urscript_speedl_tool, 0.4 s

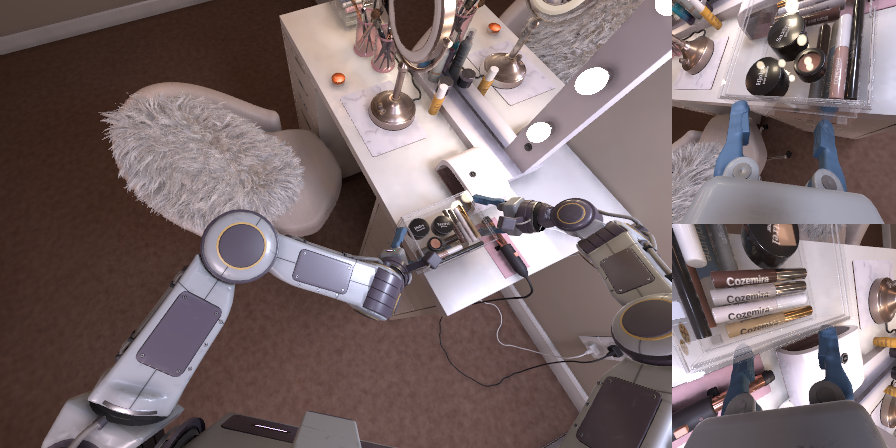R 343 592 251, -55 76 35, -33 -58 75, 72. L 158 591 169, 46 59 66, 32 58 -75, 72. Base. Camera 1412, 0 93 36, 100 0 0

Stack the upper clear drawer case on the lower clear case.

speedl(in_tool([0.061, 0.035, -0.016, -0.05, -0.08, 0.09]), a=5) # right
rq_move(0) # right
speedl(in_tool([-0.021, -0.052, -0.053, -0.05, 0.06, 0.07]), a=5) # left
rq_move(0) # left
set_base([0.000, 0.000, 0.000])
